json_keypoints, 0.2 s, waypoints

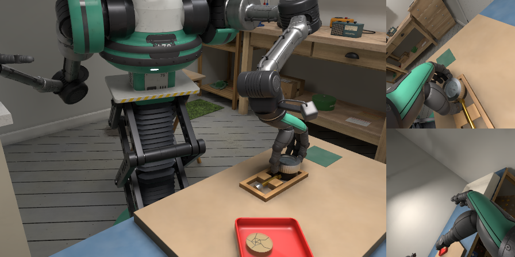R 318 -386 1099, 70 71 10, 71 -70 4, 96, tips 15 -12 123, 21 106 124, 4 106 125, -13 107 122, -28 104 102. L 522 153 878, 0 0 -100, 25 -97 0, 65, tips 15 -7 124, 21 -87 125, 4 -87 125, -12 -87 122, -28 -89 109. Base. Camera 1026 -291 1248, -84 36 -41, 39 92 1
{"right": {"points": [234.3, -470.6, 1086.4, 276.9, -344.7, 1096.8, 359.2, -426.5, 1101.1], "thumb": [14.9, -12.0, 123.1], "index": [21.1, 105.7, 124.2], "middle": [3.9, 106.3, 125.3], "ring": [-12.6, 106.7, 121.6], "little": [-28.1, 104.4, 102.2]}, "left": {"points": [522.7, 153.9, 998.5, 533.1, 112.3, 878.6, 511.7, 194.6, 878.4], "thumb": [15.2, -6.7, 124.2], "index": [21.2, -86.6, 125.5], "middle": [4.2, -87.0, 125.4], "ring": [-12.4, -87.3, 121.8], "little": [-27.7, -88.9, 108.9]}, "base": [0.0, 0.0, 0.000]}

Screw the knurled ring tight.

{"right": {"points": [234.2, -470.3, 1086.4, 276.8, -344.4, 1096.8, 359.0, -426.1, 1101.2]}, "left": {"points": [523.4, 153.5, 997.8, 533.5, 112.4, 877.7, 510.5, 194.3, 877.9], "thumb": [15.3, -6.2, 124.2], "index": [21.2, -87.3, 125.5], "middle": [4.2, -87.2, 125.4], "ring": [-12.4, -86.9, 121.7]}}
